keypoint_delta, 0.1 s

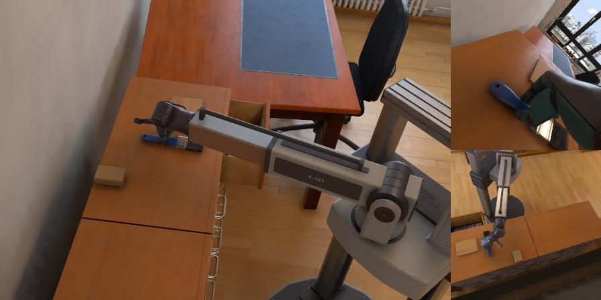R -100 1343 1421, 0 100 0, 8 0 100, 17, tips 15 26 125, 20 58 122, 4 59 122, -8 29 71, -17 31 62. Camera 1360, 6 70 71, 100 -9 0

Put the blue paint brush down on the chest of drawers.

R500501500497499467503499533t495474498i498511502m500508499r500500499l501500501
